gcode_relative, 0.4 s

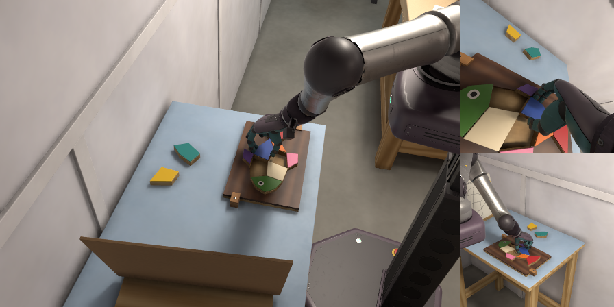R 443 60 33, 0 0 -100, 100 -2 0, 39, tips 14 20 124, 24 73 125, 6 73 125, -10 43 56, -22 42 51. Base. Camera 204 923 909, 26 -66 -71, -92 -38 1

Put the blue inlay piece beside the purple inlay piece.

G91 G1 X-0.2 Y-0.2 Z2.3 A0.0 B0.0 C0.0 S42.7
M100 (thumb) 0.3 -20.5 3.9
M100 (index) 1.6 10.7 1.2
M100 (middle) 0.7 11.5 2.3
